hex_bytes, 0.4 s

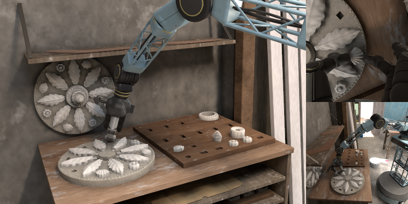R -200 488 1282, -31 95 5, -1 -6 100, 28, tips 0 -28 158, 30 95 176, 0 23 160, -30 94 176. Base. Camera 541, -1 27 96, 100 5 0

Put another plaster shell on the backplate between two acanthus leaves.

7D87F2872800800800EA18007E680680084A7DE80082D81580084F7DF800800800
